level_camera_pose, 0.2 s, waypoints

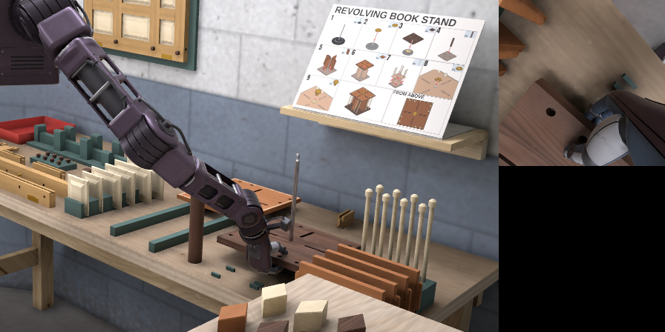R 113 653 1559, 57 33 75, -22 94 -25, 13, tips 15 23 105, 19 48 104, 3 48 104, -10 49 102, -23 52 91. Base. Camera 696, 2 27 96, 100 -6 0
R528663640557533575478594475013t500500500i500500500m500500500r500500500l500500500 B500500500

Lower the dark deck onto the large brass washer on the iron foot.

R528663640557534575478594475032t500492499i500514501m501512500r500513500l499509500
